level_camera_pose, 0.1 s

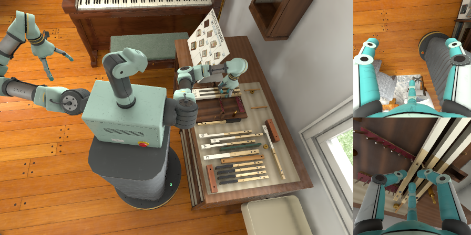R 360 1007 725, -2 100 -2, -11 2 99, 27, tips 0 -22 146, 18 11 147, -18 11 146. L -574 783 700, 0 100 0, 83 0 56, 142, tips 0 82 147, 71 -41 147, -71 -41 147. Base. Camera 1082, 4 88 47, 100 -5 0
R590752431498600498489502599027t500500500i500500500m500500500 L357696425500600500583500556142t500500500i500500500m500500500 B500500500

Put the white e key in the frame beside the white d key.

R592741427498600498489502599021t500504499i495497498m504497498
